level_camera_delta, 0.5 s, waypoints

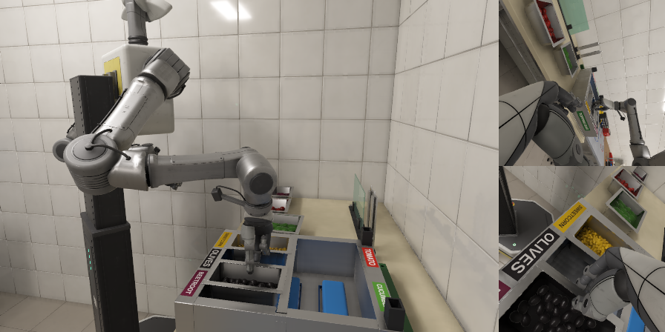R 1 388 677, -7 93 -36, 16 37 92, 0, tips 17 43 134, 25 58 135, 7 57 135, -11 47 60. L -334 275 1164, 3 -24 -97, -90 -43 7, 104, tips 9 10 133, 25 -112 135, 6 -113 135, -11 -113 131. Base. Camera 490, 0 21 98, 100 1 0

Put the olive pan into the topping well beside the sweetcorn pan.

R501500502502500499501t500503499i499499500m500499500r500499500 L500500500500500500500t500500500i500500500m500500500 B500500500
